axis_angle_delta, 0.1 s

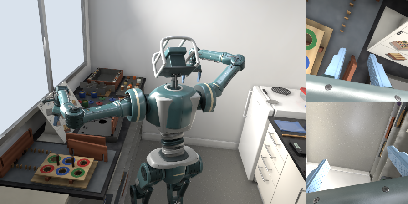R 379 -296 1168, 0 0 -100, 0 100 0, 110. L 287 622 1010, 11 23 -97, 96 -26 4, 42. Base. Camera -1161 574 1838, 84 -32 -44, -33 -94 6

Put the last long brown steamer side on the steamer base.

right position: 0.0 0.0 0.0
left position: -1.3 3.9 -0.1; rotation: 0.01 -0.29 0.96 17.2
base: 0.0 0.0 0.0
